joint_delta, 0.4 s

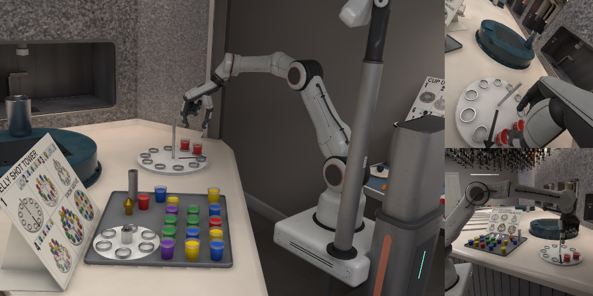R joints 6 34 66 15 71 -86, 776 47 163, 1 0 -100, 67 75 1, 29, tips 21 31 177, 21 102 178, 9 60 104, -14 58 92, -30 56 84. Torso joints 455. Camera -687 1247 719, 69 -64 -33, -66 -74 6

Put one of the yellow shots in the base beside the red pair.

R487354726546453436500t500500500i500499500m500501502r500500501l500500500
